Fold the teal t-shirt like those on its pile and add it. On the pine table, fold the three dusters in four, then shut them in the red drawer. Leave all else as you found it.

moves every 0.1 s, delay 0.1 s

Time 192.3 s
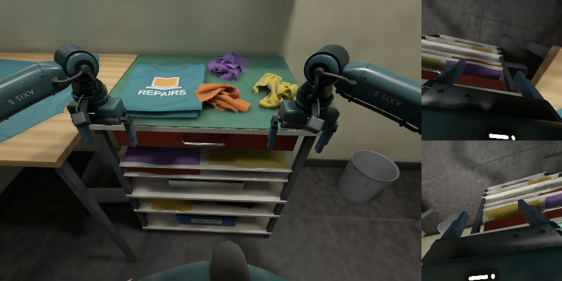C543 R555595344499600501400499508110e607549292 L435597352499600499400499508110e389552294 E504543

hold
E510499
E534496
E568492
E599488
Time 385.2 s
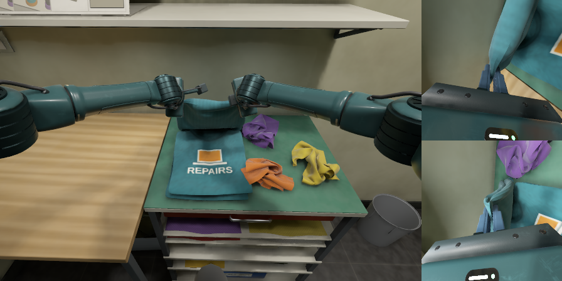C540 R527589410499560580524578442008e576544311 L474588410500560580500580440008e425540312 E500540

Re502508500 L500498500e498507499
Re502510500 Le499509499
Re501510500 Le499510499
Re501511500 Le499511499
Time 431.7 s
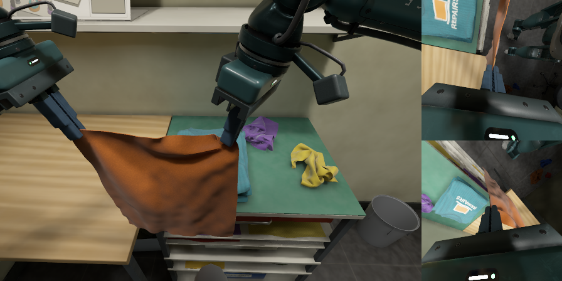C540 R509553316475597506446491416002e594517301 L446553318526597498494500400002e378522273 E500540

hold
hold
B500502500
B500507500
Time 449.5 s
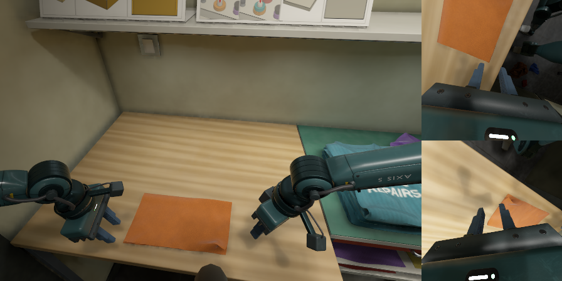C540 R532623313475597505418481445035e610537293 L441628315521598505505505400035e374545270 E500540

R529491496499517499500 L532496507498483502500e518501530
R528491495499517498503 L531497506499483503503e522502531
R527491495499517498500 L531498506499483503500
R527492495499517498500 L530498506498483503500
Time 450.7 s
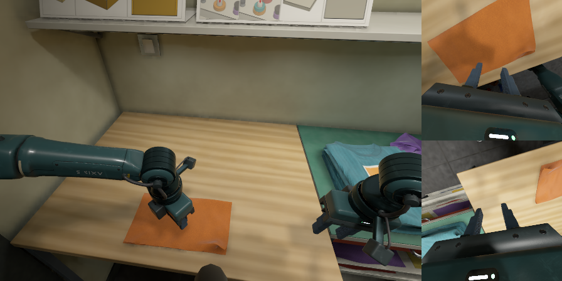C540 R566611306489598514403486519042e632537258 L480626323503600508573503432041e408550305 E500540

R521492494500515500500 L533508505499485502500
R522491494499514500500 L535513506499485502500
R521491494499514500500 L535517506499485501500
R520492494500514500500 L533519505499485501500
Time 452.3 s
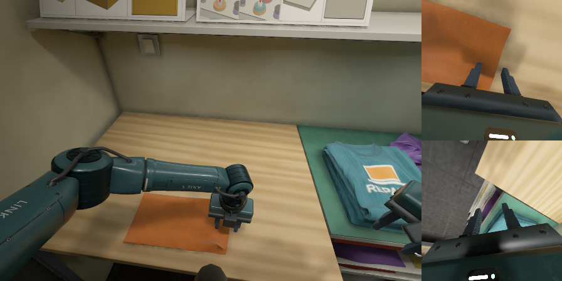C540 R590602299500598518442486580045e635544230 L512648328493600501599507485044e448567309 E500540

hold
hold
hold
R501500501
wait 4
L499503500501500501494
hold
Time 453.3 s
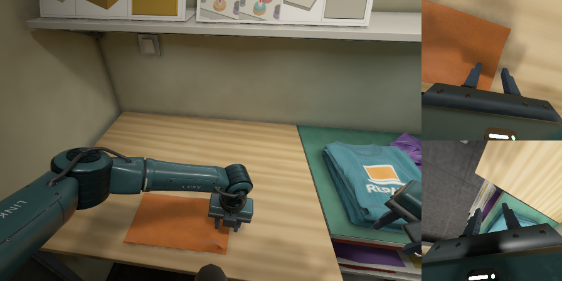C540 R591602299500598518442486580045e635544230 L512648328493600501599507485044e448567309 E500540

L498504500500500501489
L495503500
L494503501500500501495
L494503501
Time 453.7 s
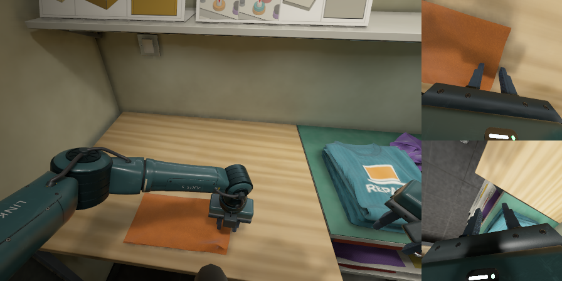C540 R591602299500598518442486580045e635544230 L512648328494600501599506485030e447567309 E500540

L494503501500500501494
hold
L497503500500500501495
L496503500
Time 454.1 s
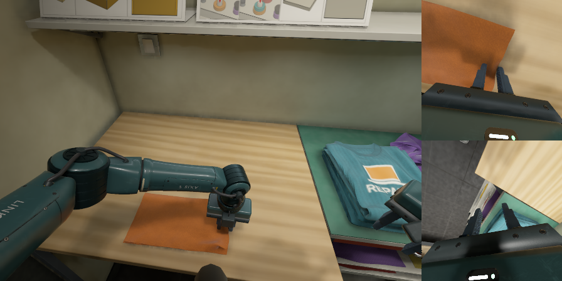C540 R591602299500598518442486580045e635544230 L511648328494600502599507485021e446567309 E500540

L496503500500500501494
hold
L497504500500500500495
hold
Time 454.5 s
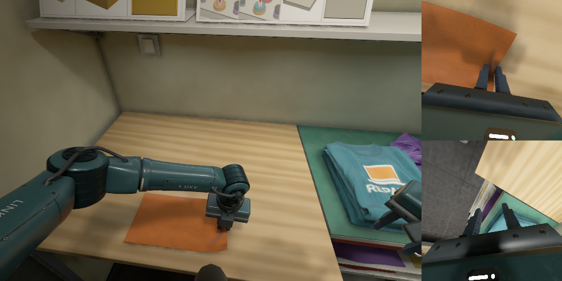C540 R591602299500598518442486580045e635544230 L510648329493600502599507485012e446567309 E500540

L497504500499500500495
L496504500
L496504500500500501495
L497504500
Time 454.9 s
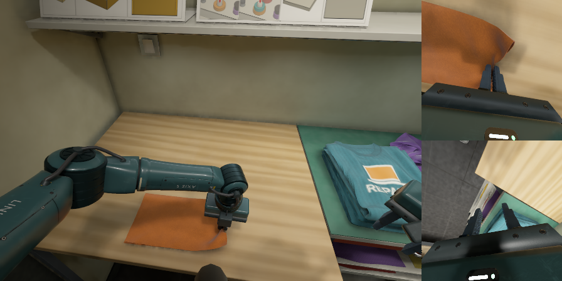C540 R591602299500598518442486580045e635544230 L509648329493600502599507486003e445567310 E500540

L498504500
L497504500
hold
hold
hold
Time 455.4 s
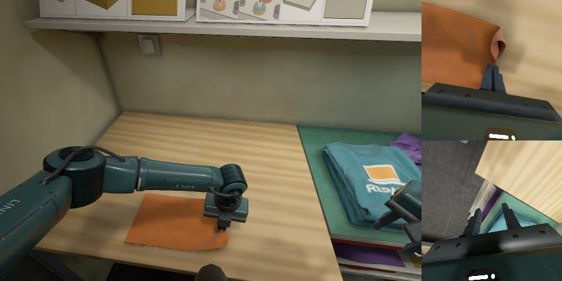C540 R591602299500598518442486580045e635544230 L508648329493600502599507485003e445567310 E500540

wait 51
L498502500499500499500
L498499500
L497495500500500498500
L497491501500500497500
L497489501499500497500
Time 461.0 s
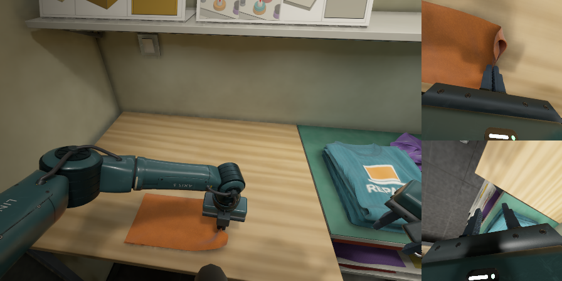C540 R591602299500598518442486580045e635544230 L508647328495600501599505485003e442566309 E500540

L496488501499500497500
L495488501500500496500
L494488501499500495500
L492489501499500495500
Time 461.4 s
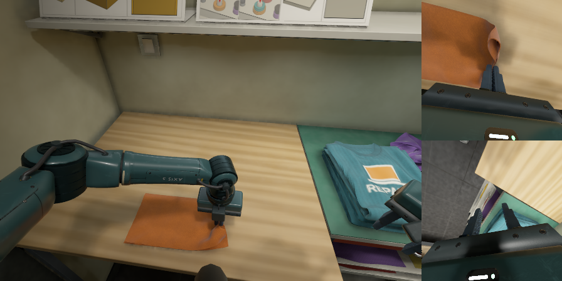C540 R591602299500598518442486580045e635544230 L506641329500600501599500485003e437564310 E500540

L490489501499500495500
L488488502499500495500
L488488502499500495500
L490491501499500495500
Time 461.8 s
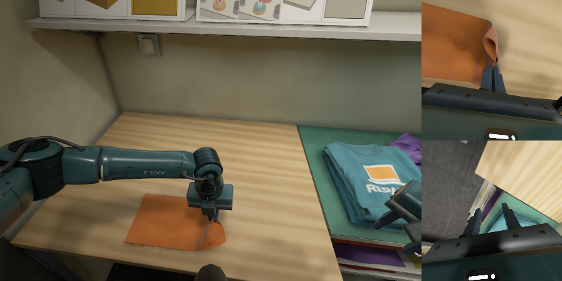C540 R591602299500598518442486580045e635544230 L502636330508600499599492485003e428562309 E500540

L492494501
L495497501500500499500
hold
hold
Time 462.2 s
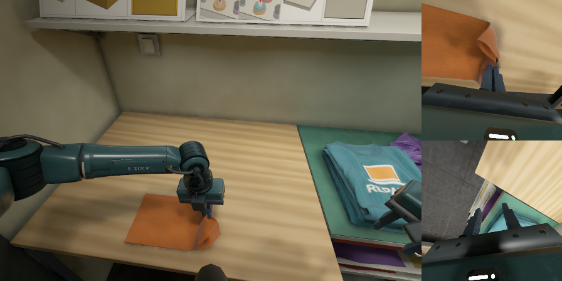C540 R591602299500598518442486580045e635544230 L498633330513599498598487486003e422561308 E500540

hold
hold
L498497500499501498500
L494493500499501497500
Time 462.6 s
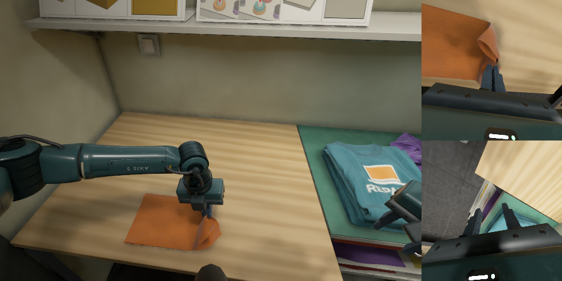C540 R591602299500598518442486581045e635544230 L498633330513599498598487486003e422561308 E500540

L488486501499501494500e480492495
L484482502499502492500
L481482503499503491500
L481485503499503491500
